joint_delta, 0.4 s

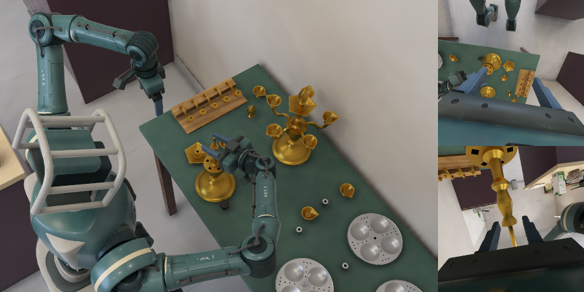R joints 98 28 -112 85 2 52 -100, 450 52 1029, -31 91 -27, -95 -32 0, 46. L joints 153 39 -112 104 140 -100 56, 328 165 1219, -2 0 -100, 7 100 0, 94. Torso joints 367. Base. Camera 20 -672 2403, 28 44 -86, 84 -54 0

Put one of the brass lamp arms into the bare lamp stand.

R613494462433472641565500 L364541473511381517240446 T498 B500500500
